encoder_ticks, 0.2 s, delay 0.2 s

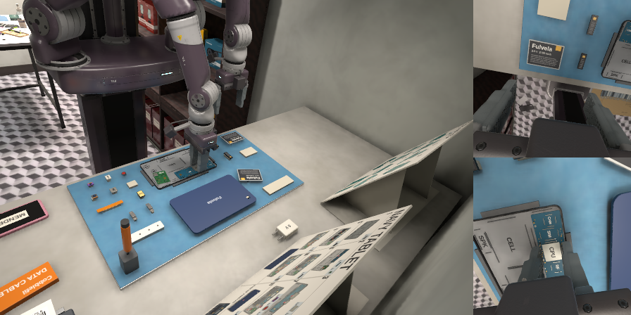R joints -34 43 26 90 0 21 -56, 402 43 35, 0 0 -100, 100 -1 0, 28. L joints 5 9 28 131 -2 12 -4, 306 219 140, 0 0 -100, 0 -100 0, 94. Torso joints 785. Base. Camera 932 -361 578, -55 58 -60, 64 75 14
1663,2538,2340,3069,2054,2284,1412,28,2106,2146,2364,3541,2029,2186,2008,94,785,0,0,2048

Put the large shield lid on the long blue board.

1663,2538,2340,3068,2053,2285,1413,3,2106,2146,2364,3541,2029,2185,2008,94,785,0,0,2048
